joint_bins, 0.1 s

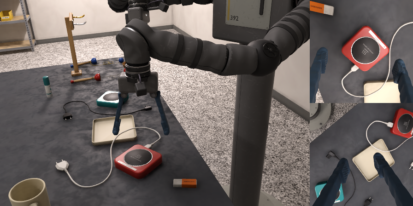R joints 79 54 -66 124 -127 111 -89, 460 -177 241, 17 22 -96, 82 51 26, 48. L joints 68 -1 -47 55 93 -134 -48, 662 28 127, 5 1 -100, 68 -73 3, 124. Camera 1120 596 565, -60 -66 -44, -72 69 -6

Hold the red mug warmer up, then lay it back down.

125 127 129 126 127 125 135 98 130 124 126 116 120 141 89 255
